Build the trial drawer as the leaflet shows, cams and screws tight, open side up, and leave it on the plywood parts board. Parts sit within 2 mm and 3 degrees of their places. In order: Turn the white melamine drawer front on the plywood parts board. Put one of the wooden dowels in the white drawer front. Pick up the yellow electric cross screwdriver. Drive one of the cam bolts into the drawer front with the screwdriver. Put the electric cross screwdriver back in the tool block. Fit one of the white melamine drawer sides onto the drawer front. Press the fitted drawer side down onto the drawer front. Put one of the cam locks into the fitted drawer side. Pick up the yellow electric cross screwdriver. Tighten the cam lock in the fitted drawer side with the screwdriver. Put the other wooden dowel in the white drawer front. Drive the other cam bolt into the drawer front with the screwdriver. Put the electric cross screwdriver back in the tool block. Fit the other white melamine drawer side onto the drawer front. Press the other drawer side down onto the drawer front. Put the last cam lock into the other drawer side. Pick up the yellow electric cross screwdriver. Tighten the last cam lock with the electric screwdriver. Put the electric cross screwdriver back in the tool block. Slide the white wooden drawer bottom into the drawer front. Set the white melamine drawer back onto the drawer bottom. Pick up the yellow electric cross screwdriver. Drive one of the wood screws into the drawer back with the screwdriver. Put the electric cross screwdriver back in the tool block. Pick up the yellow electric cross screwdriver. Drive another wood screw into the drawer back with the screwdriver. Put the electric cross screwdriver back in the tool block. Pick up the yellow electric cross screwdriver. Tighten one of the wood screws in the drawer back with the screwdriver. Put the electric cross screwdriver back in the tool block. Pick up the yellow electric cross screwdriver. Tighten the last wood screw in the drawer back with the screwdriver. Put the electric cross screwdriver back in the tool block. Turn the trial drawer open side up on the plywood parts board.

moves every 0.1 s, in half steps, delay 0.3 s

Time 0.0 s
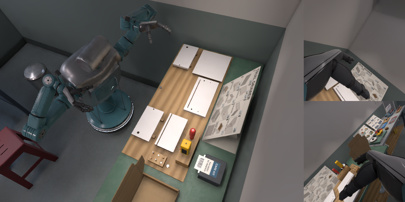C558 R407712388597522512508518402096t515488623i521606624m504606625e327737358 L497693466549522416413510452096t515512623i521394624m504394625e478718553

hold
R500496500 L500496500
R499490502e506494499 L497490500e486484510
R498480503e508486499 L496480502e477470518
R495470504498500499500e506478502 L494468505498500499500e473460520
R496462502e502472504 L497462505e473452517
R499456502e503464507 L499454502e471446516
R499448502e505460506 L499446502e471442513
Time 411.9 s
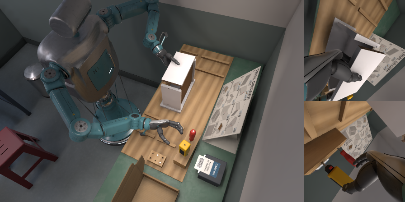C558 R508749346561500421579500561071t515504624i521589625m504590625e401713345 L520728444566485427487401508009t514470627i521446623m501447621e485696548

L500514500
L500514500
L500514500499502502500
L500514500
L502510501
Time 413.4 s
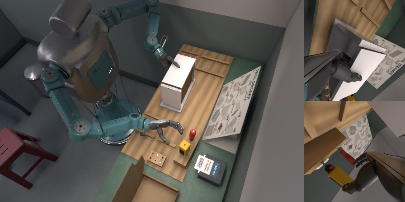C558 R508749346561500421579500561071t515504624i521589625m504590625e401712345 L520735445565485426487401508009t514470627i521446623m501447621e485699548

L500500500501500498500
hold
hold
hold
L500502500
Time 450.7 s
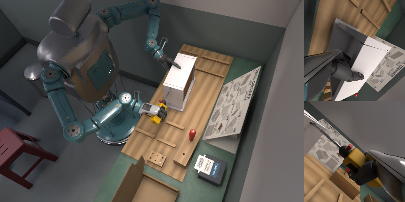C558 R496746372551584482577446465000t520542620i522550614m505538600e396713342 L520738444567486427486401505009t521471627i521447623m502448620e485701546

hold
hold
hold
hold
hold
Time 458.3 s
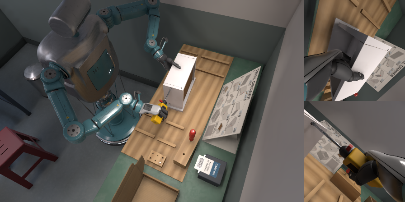C558 R497746372551584483577446467000t519542620i522550614m505538601e396713342 L520738444567486427485401505009t522471627i521447623m502448619e485701546

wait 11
R507496527
hold
hold
hold
hold
hold
hold
R506496526 L489502485
L489504485
R505496523
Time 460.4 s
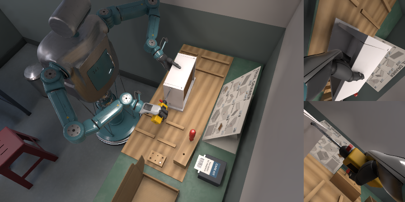C558 R497746372552584483577446467000t519542620i522550614m505538601e396713342 L520738444567486427485401505009t522471627i521447623m502448619e485701546

R505498523 Lt493479495m503510494
Lt494480495i499513493m503511492
Lt494481496i499514492m504512491
L490504486t494482497i498514492
Li496514492m502513490
L491504489t494482497i495514492
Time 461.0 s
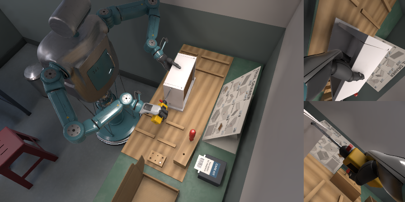C558 R497746372551584483577446467000t519542620i522550614m505538601e396713342 L520738444566486426486401505009t523472627i522448623m504449619e485701546

R507498522
hold
hold
hold
hold
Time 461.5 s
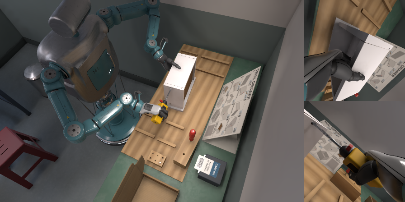C558 R497746372551584483577446467000t519542620i522550614m505538600e396713343 L520738444566487426486401505010t523474628i521449621m504450618e486701546

hold
hold
hold
hold
hold
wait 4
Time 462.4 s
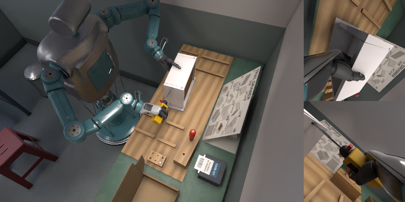C558 R497746372551584483577446467000t520542620i522550614m505538600e396713343 L520738444566487426487401505010t523474628i522449621m504450617e486701546

hold
hold
hold
hold
hold
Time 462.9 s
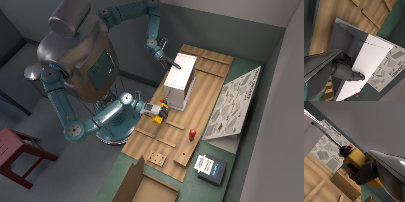C558 R497746372551584483577446466000t520542620i522550614m505538600e396713343 L520738444566487426486401505010t523474628i522449621m504450617e486701546

hold
hold
hold
R506496519
R507496515 L491504491
R506496512499498504500 L493504493
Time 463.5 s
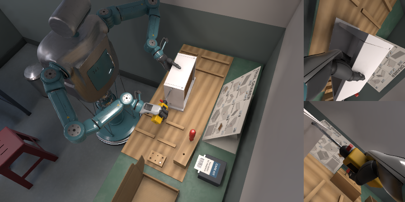C558 R497746372551584483577446466000t520542620i522550614m505538600e396713343 L520738444566487426486401505010t523474628i522449621m504450617e486701546

R505494511500500503500 L495504494
R503494507 L495504497
R505496503500500503500
R504496501e507490500 L497504498
R504496498e506490499
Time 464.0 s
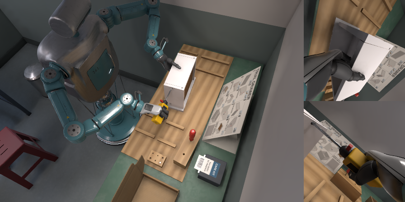C558 R498746372551584484578447467000t520542620i522550614m505537600e396713342 L520738444566487426487401505010t523474628i522449621m504450617e485701546

R501496498e504494501
R501496498502502501500e504496501
hold
R500498500
hold
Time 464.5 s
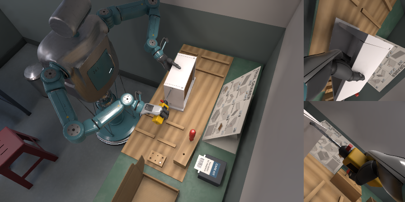C558 R498746372551585484578447468000t520542620i523550614m505537600e396712342 L520738444565487425487401505010t523474628i522449621m504450617e486701546

R502498501
R502498501500502500500
R504496501497502490500
R504496501494502481500
R506496499492502477500
R507494500491502474500
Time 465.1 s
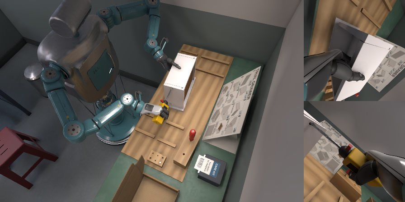C558 R499746371552584484577446468000t520542620i523550614m505537600e396712342 L520738444566487426486401505010t523474628i522449621m504450617e486701546

R507494500491502474500
R507492500490502473500e499524509
R506492502490502473500e502522511
R505492503490502473500e501524513
R505496503490502476500e502526514
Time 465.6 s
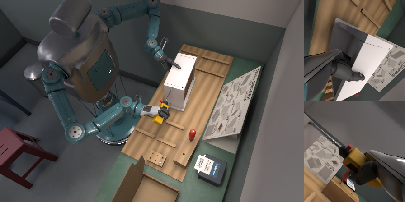C558 R501744370569569477564428473000t520542620i523550614m505537600e394719343 L520738444566487426486401505009t523474628i522449621m504450617e486701546

R505494503490500476500
R505494503489500475500
R505494503490500476500
R502498501493502485500
hold
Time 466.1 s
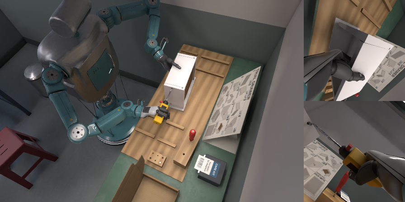C558 R502742370583548472544413480000t520542620i523550614m505537600e393724346 L520738444566487426486401505010t522474628i522449621m504450617e486701546

hold
hold
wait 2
R498500496 L497502498
R495498489 L497498498497500500500
R493498485 L498496499
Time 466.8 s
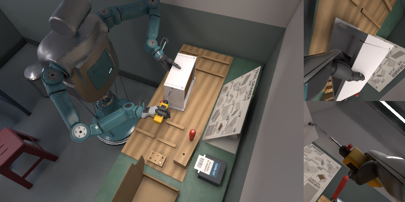C558 R503741370587539469536408483000t520542620i523550614m505537600e394728348 L520738444566487426486401505010t522474628i522449621m504450617e486701546

R493498485502500501500 L498494499497500500500
R493500490505500511500e494484488 L498492499
R492500497509500519500e495478487 L500492500
R496500502507500515500e499484492 L500492500
hold
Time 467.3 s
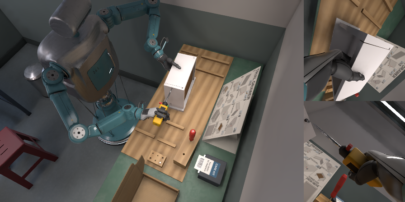C558 R502741367586541470537409483000t520542620i523550614m505537600e392727347 L520738444566489426488401504010t522474628i522449621m504449618e486700546

hold
R497496500
hold
R498498499500500503500 Lt497487498i498511495m502510493
R497500500505500511500 L500494500497500500500t499496500i499504499m501504498
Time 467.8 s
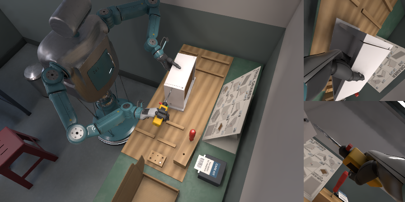C558 R501742367583548471544413480000t520542620i523550614m505537600e392724345 L520738444566489426488401504010t522473628i522449621m504449618e486700546

R494502501509500521500 Lt500501500i501500500m501500500
R493502503511500525500 L500492497499502502500t501501500i501499500m500499500
R494502501511500525500 L498498499t501501500i501498500m500499500
R494502501510500527500 L500498500500500503500t500502500i500498500m499498500
R494502501510500527500 Lt499505499i500493501m500493502
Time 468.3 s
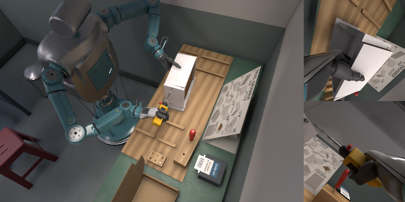C558 R501743367577558473553418476000t520542620i523550614m505537600e392723344 L520737444566489426489401505012t521475628i522447622m504447619e486699546

R496502502511500525500e510468493 L498498499499500502500t496506498i500484502m499484505
R496502502511500525500 L496500495t495501497i500481502m500480505
R494502501510500527500 L491500471t495498498i499482502m502481505
R494502501510500524500 L485500445t497496498i499494501m502486503
R497500500507500515500 L480500432t498497499i499501500m502498501
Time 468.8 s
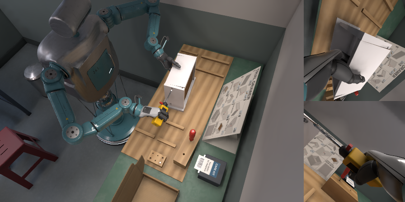C558 R499745368562576480570435469000t520542620i523550614m505537600e393716342 L520736443566490425490401505029t520479627i522435624m502435622e486699546

R500498500503500507500 L480502432m500507500
L480502432i500503500m500510499e517500424
L481500437t500499500i500503501m500509500
L485498455i500504500m500506500
L492500477i500504500
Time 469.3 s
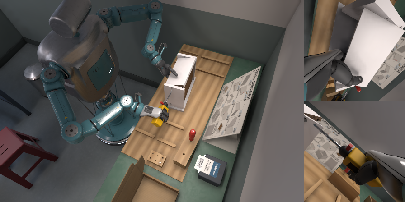C558 R498746368550585484578448466000t520542620i523550614m505537600e395711341 L516736428566490425491401505035t515475624i521427625m504425626e490700533

L497500493i500503500
L498500499i500502500
hold
hold
L499502502494500491500
L499504504488500482500
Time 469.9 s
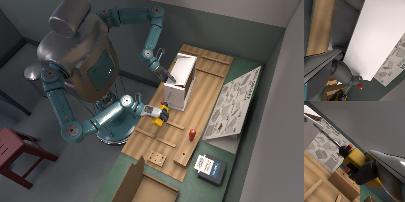C558 R498746368550585484578448466000t520542620i523550614m505537600e395711341 L513736420566490425491401505027t515474625i521432626m504432625e492700521

L499506504486502478500
L499504504485502477500
L499504504483500478500
L502506511485500480500
L513506534490500486500
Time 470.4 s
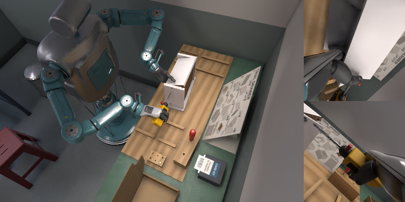C558 R498746368550585484578448466000t520542620i523550614m505537600e395711341 L513736420563476426478403513027t515474625i521432625m504432625e491705522

L525506562
L531506574
L531504576
L533504575
L530504571
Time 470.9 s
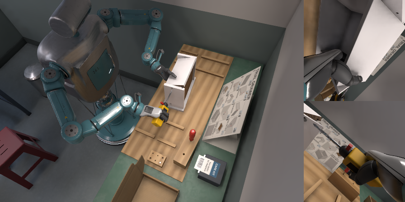C558 R498746368550585484578448466000t520542620i523550614m505537600e395711341 L517737430560462429467408521027t515474625i521432625m504432625e489711531

L524504556
L516502536
L508500516
L502500504
hold
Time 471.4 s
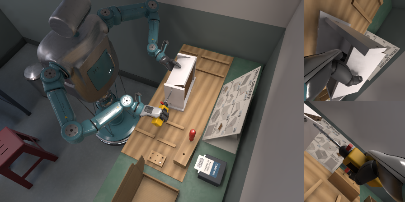C558 R498746368550585484578448466000t520542620i523550614m505537600e395711341 L524738447559462429467408521027t515474625i521432625m504432625e483708549

hold
Lt500495500i500505500m500505500
hold
Lt500495500i500505500m500506500
Lt500495500i500505500m500506500
Lt500495500i500505500m500506500
Lt499495500i500506500m500500499
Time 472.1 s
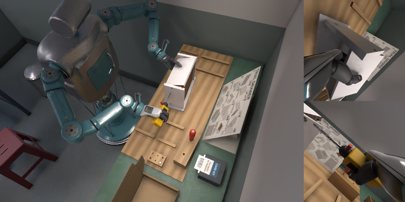C558 R498746368550585484578448466000t520542620i523550614m505537600e395711341 L525738448559462429467408521019t516470625i521436625m504436626e482708551

Lt499497500i500501500
Lt501483494i499512496m500508497
Lt504466483i498523489m500515494
Lt507456472i498532482m501519491
Lt506457473
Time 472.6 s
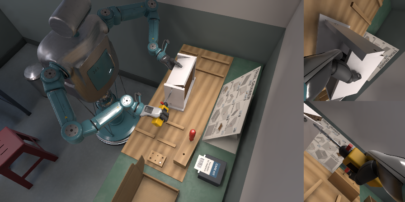C558 R498746368550585484578448466000t520542620i523550614m505537600e395711341 L525739448559462429467408521013t515466625i521439626m504438625e482708551

Lt506457473i495531483m501519491
hold
hold
hold
hold
